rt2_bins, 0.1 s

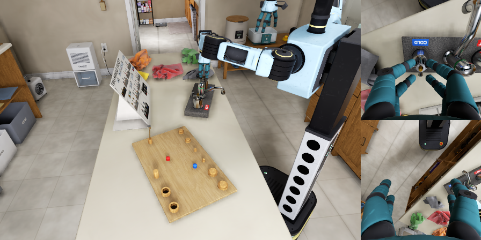R 363 -194 368, 0 0 -100, 0 100 0, 112, tips 19 -66 131, 19 66 131, -19 66 131, -19 -66 131. L 560 83 126, 0 0 -100, -53 85 1, 19, tips 18 18 131, 19 -18 131, -19 -18 131, -19 18 131. Base. Camera -259 1073 767, 58 -55 -61, -71 -70 -4

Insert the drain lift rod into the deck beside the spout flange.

0 128 128 128 128 128 128 0 128 128 128 128 128 128 128 128 128 128 128 128 128 128 129 128 128 128 211 128 128 128 128 128 128 128 128 128 128 128 128 128 128 128
